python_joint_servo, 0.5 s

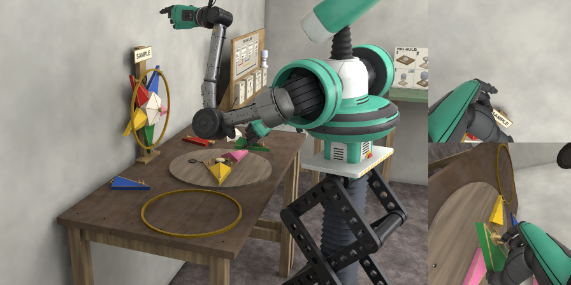R joints 34 63 -55 124 60 -34 -58, 437 -105 94, 65 7 -75, -12 99 -2, 36, tips 15 11 124, 15 80 125, 7 45 63, -10 42 56, -22 41 51. L joints 64 18 -12 120 12 -88 100, 555 158 610, 77 -63 -13, -64 -76 -10, 72, tips 15 12 123, 15 -106 124, 6 -44 74, -10 -40 66, -21 -39 60. Torso joints 296. Base. Camera -601 1357 720, 61 -73 -33, -77 -64 0
right.servo_j([0.590, 1.097, -0.962, 2.166, 1.046, -0.590, -1.017])
right.gripper.move(0.036)
right.move_thumb(0.015, 0.011, 0.124)
right.move_index(0.015, 0.080, 0.125)
right.move_middle(0.007, 0.045, 0.063)
right.move_ring(-0.010, 0.042, 0.056)
right.move_little(-0.022, 0.041, 0.051)
left.servo_j([1.119, 0.309, -0.210, 2.092, 0.209, -1.540, 1.738])
left.gripper.move(0.072)
left.move_thumb(0.015, 0.012, 0.123)
left.move_index(0.015, -0.106, 0.124)
left.move_middle(0.006, -0.044, 0.074)
left.move_ring(-0.010, -0.040, 0.066)
left.move_little(-0.021, -0.039, 0.060)
torso.move(0.296)
base.move(0.000, 0.000, 0.000)

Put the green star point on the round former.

right.servo_j([0.628, 0.964, -1.077, 2.085, 1.211, -0.606, -1.330])
right.gripper.move(0.021)
right.move_thumb(0.015, 0.024, 0.123)
right.move_index(0.016, 0.068, 0.124)
right.move_little(-0.021, 0.041, 0.052)
left.move_index(0.016, -0.106, 0.124)
